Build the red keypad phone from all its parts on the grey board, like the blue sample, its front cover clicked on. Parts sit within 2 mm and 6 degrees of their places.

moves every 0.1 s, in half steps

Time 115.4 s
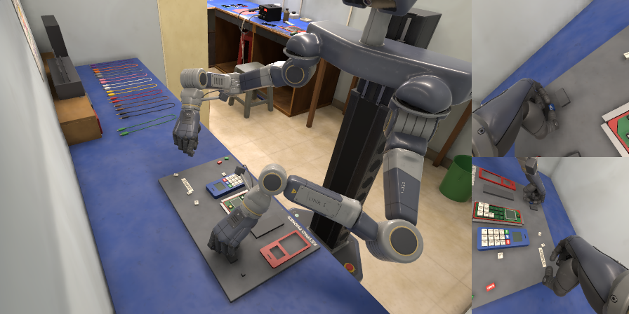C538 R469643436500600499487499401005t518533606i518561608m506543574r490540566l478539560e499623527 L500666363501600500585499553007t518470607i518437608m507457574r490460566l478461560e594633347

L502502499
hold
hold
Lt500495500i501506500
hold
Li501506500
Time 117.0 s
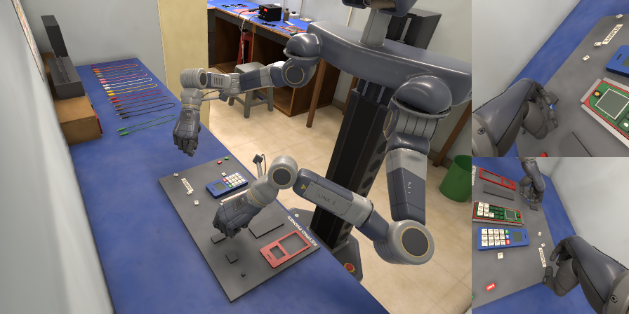C538 R470643436500600499487499401005t518533606i518561608m506543574r490540566l478539560e499623527 L503660373501600501599499516003t518467607i518442608m507457567r490460559l479460554e597630344

L525498576502582499500
L525500576504582499500
L523500577504582499500m500499498r500499498l500499498e490486494
L523500577504582499500
L523500577503584497500
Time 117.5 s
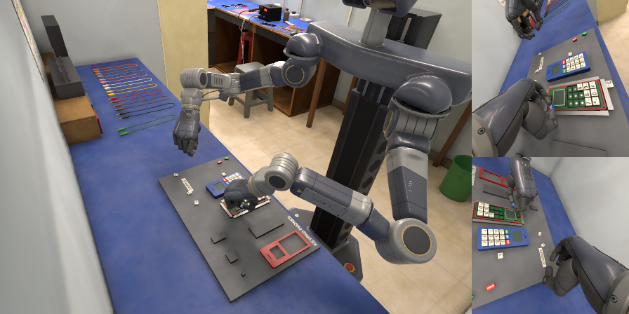C538 R469643436500600499487499401005t518533606i518561608m506543574r490540566l478539560e499623527 L510660394503600501581498441003t518467607i518442608m507456563r490459556l478459551e596628342

L520500567501572498500m500499499r499499499
L516504550502554499500
L512508530502532499500
L508508512502514499500
L502506501
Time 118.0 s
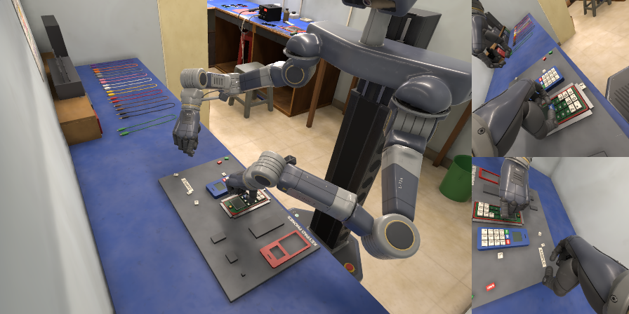C538 R469643436500600499487499401005t518533606i518561608m506543574r490540566l478539560e499623527 L512661403504600501555499416004t518467607i518442608m507455563r490458556l478458551e589627345

L502504499
hold
hold
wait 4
L502500499500498500500
L504500501500496500500
